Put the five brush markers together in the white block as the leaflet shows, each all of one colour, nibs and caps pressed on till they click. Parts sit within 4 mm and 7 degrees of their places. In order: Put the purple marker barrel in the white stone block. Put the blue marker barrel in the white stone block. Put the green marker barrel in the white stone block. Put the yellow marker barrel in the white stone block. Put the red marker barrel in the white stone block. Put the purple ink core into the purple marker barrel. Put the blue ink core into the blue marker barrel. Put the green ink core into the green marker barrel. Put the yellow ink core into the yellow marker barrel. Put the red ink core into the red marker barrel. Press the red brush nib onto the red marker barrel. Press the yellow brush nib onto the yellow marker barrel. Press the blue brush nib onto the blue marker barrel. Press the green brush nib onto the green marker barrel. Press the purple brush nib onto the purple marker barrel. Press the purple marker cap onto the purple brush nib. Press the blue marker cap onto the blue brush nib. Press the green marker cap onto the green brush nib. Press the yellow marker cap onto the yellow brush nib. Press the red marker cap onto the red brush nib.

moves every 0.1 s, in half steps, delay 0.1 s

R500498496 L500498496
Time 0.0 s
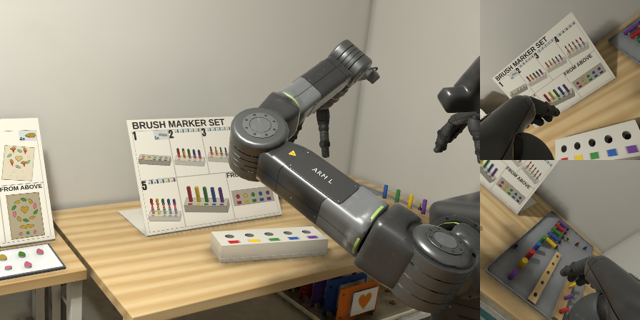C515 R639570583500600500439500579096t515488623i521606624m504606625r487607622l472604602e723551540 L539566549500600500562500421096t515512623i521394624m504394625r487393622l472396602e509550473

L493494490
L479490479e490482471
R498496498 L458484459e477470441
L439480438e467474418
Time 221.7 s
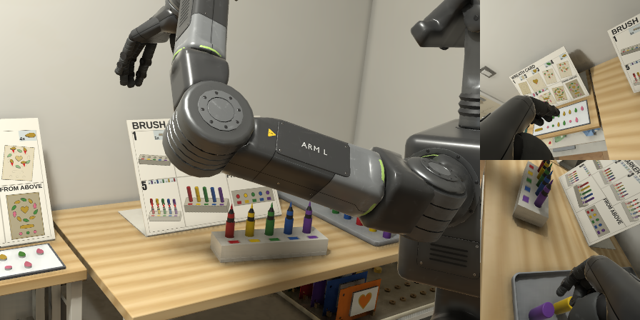C515 R606615596500600500401500511021t515522625i515572626m506544574r490540566l478539559e702571567 L465531491500600500582500443096t515512623i521394624m504394625r487393622l472396602e491535419

R498508500e496504502
R498520502e498508500
R498528502500498500500
R498528500t500504500i500496500
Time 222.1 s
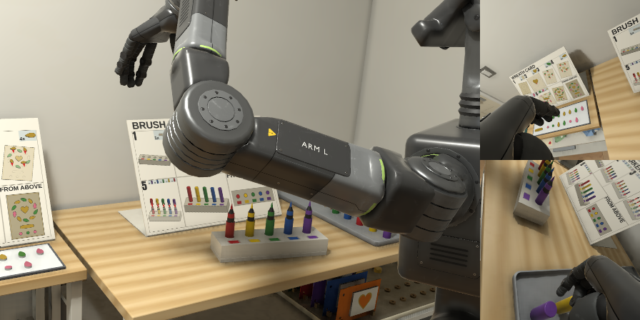C515 R606618596500600500401500511021t515522625i515572626m506544574r490540566l478539559e702572567 L465531491500600500582500443096t515512623i521394624m504394625r487393622l472396602e491534419

R498522500t500506500i500494500
R500514500i500494500
Rt500505500i500494500
Rt500505500i500494500
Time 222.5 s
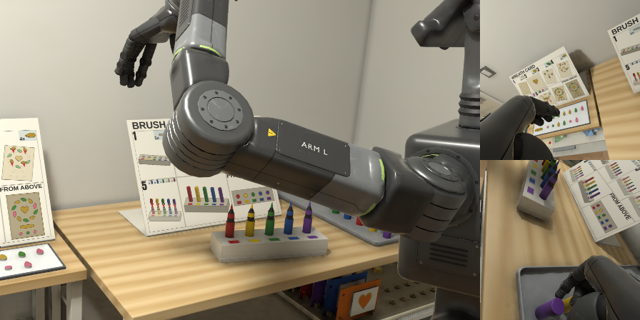C515 R606622596500600500400500510013t515527625i515566626m506544574r490540566l478539559e702572567 L465531491500600500582500443096t515512623i521394624m504394625r487393622l472396602e491535419

Rt500505500i500494500
Rt500505500i501493500
Rt501507498i502492497m500500499
Rt502514495i503485494m500500497r500500497l501500498
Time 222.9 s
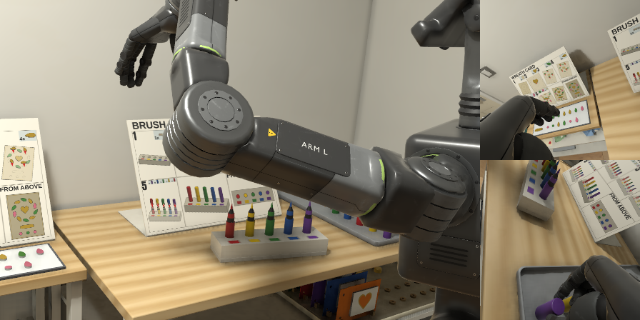C515 R606622596500600500400500510008t515530625i515562627m506544574r490540566l478539559e702572567 L465531491500600500582500443096t515512623i521394624m504394625r487393622l472396602e491534419

Rt502521492i503480491
R498496500i503481493m500500497r500500497l501500497
R498488500i503481493m500500497r500500497
R494474498m500500497l500500498
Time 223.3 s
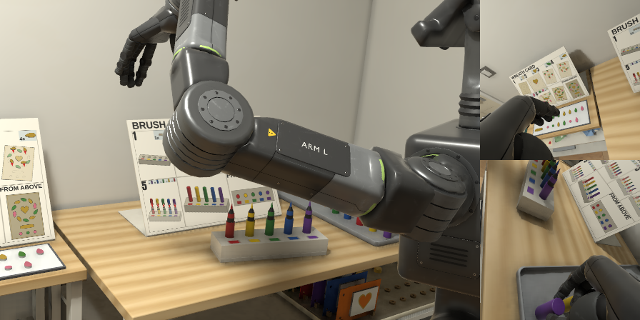C515 R606622596500600500400500510006t515531624i516561625m507544571r490540563l479539557e702572567 L465531491500600500582500443096t515512623i521394624m504394625r487393622l472396602e491535419

R490458495m500500497r500500497l500500498
R473448486500498500500e482498527
R447444477500496500500m500500497r500501497l500501498e469490552
R426444468500494500500e452476575
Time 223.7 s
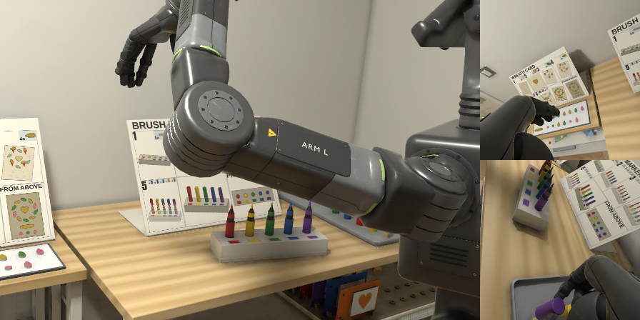C515 R602613594500600500400500509006t515531624i515561625m507544568r490540560l479540554e701571570 L465531491500600500582500443096t515512623i521394624m504394625r487393622l472396602e491535419

R412450463500492502500m500500497r500501498l500501498e441466585
R408456459500492502500e425460588
R408456457500492502500m500500497r500501498l500501498
R410456457500492502500
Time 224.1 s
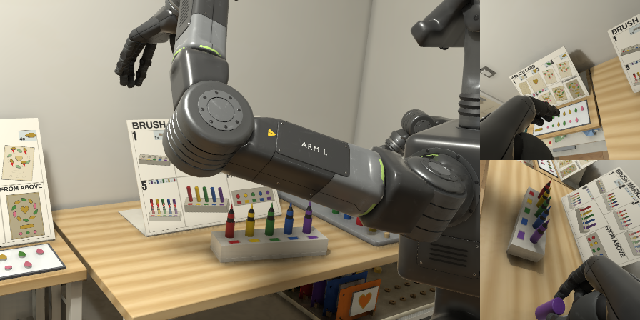C515 R584603586499600500400499504006t515531624i515561625m507544564r490541557l478541552e688565587 L465531491500600500582500443096t515512623i521394624m504394625r487393622l472396602e491535419

R410456457500492502500
R408456455500492502500m500501500r499502499
R411458453500492504500
R414464455500494504500e396442532
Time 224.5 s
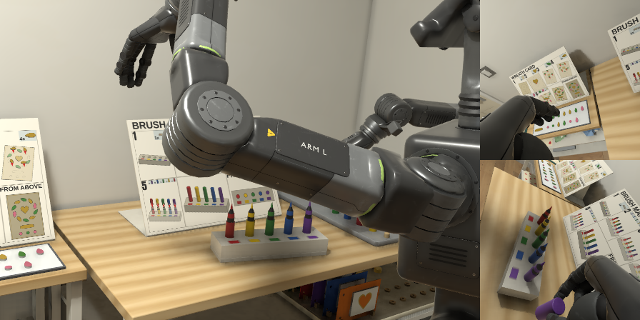C515 R565594577498600500400498498006t515531624i515561625m507545563r490543556l478542551e667553602 L465531491500600500582500443096t515512623i521394624m504394625r487393622l472396602e491535419

R416472455500494502500
R432484464500494502500
R457500475
R483508489500498502500
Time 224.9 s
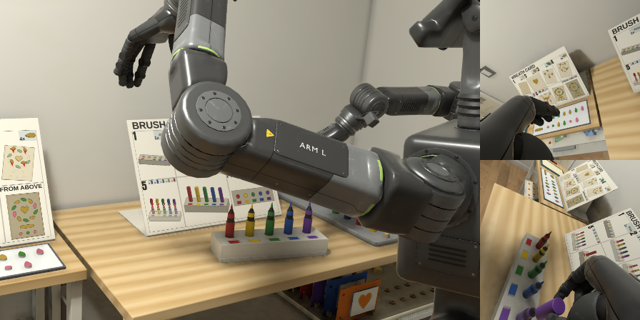C515 R549590569497600500400497493007t515532624i515561625m507545563r490543556l478542551e645542607 L464531491500600500582500443096t515512623i521394624m504394625r487393622l472396602e491535419

hold
R502500498
hold
hold
